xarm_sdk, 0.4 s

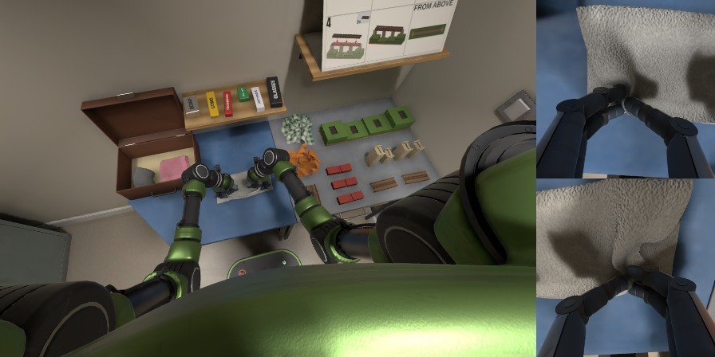R 463 -65 25, 0 0 -100, 0 -100 0, 0, tips 0 -6 141, 12 9 144, -12 9 144. L 464 80 25, 0 0 -100, 0 -100 0, 0, tips 0 7 141, 12 -8 144, -12 -8 144. Base. Camera 91 -14 939, 40 -10 -91, -24 -97 0
right.set_servo_cartesian([462.8, -64.8, 24.7, -180.0, 0.2, -0.3])
right.set_gripper_position(0)
right.move_thumb(0.0, -5.5, 141.2)
right.move_index(11.5, 8.6, 144.0)
right.move_middle(-11.5, 8.7, 143.8)
left.set_servo_cartesian([464.0, 80.1, 25.0, 180.0, -0.2, -0.2])
left.set_gripper_position(0)
left.move_thumb(0.0, 7.1, 141.2)
left.move_index(11.5, -7.7, 144.0)
left.move_middle(-11.5, -7.6, 144.2)
base.move(0.0, 0.0, 0.0)

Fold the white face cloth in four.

right.set_servo_cartesian([462.6, -67.4, 23.8, -180.0, 0.2, -0.2])
right.move_thumb(0.0, -0.5, 138.8)
right.move_index(11.5, 3.1, 142.0)
right.move_middle(-11.5, 3.2, 141.8)
left.set_servo_cartesian([463.1, 82.7, 23.5, 180.1, -0.1, -0.2])
left.move_thumb(0.0, 1.1, 139.2)
left.move_index(11.5, -2.7, 142.5)
left.move_middle(-11.5, -3.1, 142.2)
